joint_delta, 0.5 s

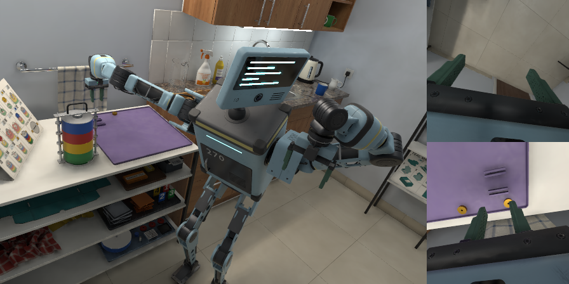R joints 149 60 85 55 -116 -81 -9, 93 -844 149, 0 1 -100, 97 -24 0, 40. L joints 31 123 40 113 -41 108 -137, 305 342 426, 0 0 -100, 0 100 0, 110. Torso joints 386. Base. Camera 1134 427 921, -78 -38 -50, -53 82 20

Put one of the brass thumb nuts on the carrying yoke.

R465635569340479524399500 L499500499500499500499500 B500500500
